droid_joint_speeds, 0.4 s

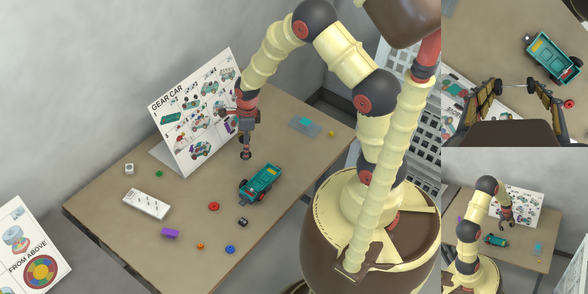R joints 7 19 35 101 1 25 131, 524 -56 86, 0 0 -100, -66 75 0, 88. Torso joints 277. Base. Camera -193 903 1446, 43 -50 -75, -76 -64 -1

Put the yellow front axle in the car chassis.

[0.02, -0.18, 0.08, 0.23, -0.02, -0.13, -0.70, 0.41, 0.000, 0.000, 0.000, 0.000]
